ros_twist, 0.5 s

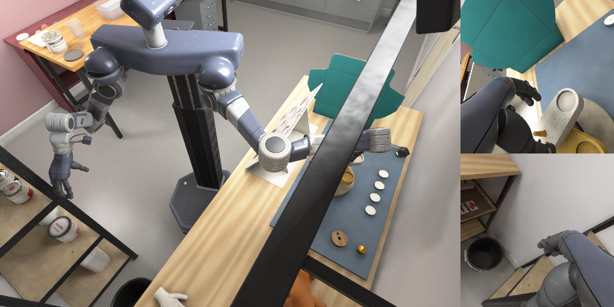R 406 -282 201, 0 0 -100, 100 0 0, 96, tips 15 -12 123, 21 106 124, 4 106 125, -13 107 122, -28 104 102. L 84 705 210, -1 -18 -98, 99 -11 1, 69, tips 15 -4 124, 24 -89 125, 6 -89 125, -10 -41 65, -22 -40 59. Base. Camera 745 439 1021, -57 -18 -80, -22 97 -6

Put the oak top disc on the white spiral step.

right_twist: {linear: {x: 0.000, y: 0.000, z: 0.000}, angular: {x: 0.00, y: 0.00, z: 0.00}}
right_gripper: {position: 0.096}
right_thumb: {thumb_x: 0.000, thumb_y: 0.000, thumb_z: 0.000}
right_index: {index_x: 0.000, index_y: 0.000, index_z: 0.000}
right_middle: {middle_x: 0.000, middle_y: 0.000, middle_z: 0.000}
right_ring: {ring_x: 0.000, ring_y: 0.000, ring_z: 0.000}
right_little: {little_x: 0.000, little_y: 0.000, little_z: 0.000}
left_twist: {linear: {x: 0.089, y: 0.018, z: 0.033}, angular: {x: 0.10, y: -0.04, z: -1.20}}
left_gripper: {position: 0.070}
left_thumb: {thumb_x: 0.000, thumb_y: 0.000, thumb_z: 0.000}
left_index: {index_x: 0.000, index_y: 0.000, index_z: 0.000}
left_middle: {middle_x: 0.000, middle_y: 0.000, middle_z: 0.000}
left_ring: {ring_x: 0.000, ring_y: 0.000, ring_z: 0.000}
left_little: {little_x: -0.001, little_y: 0.002, little_z: 0.002}
cmd_vel: {linear: {x: 0.000, y: 0.000}, angular: {z: 0.000}}
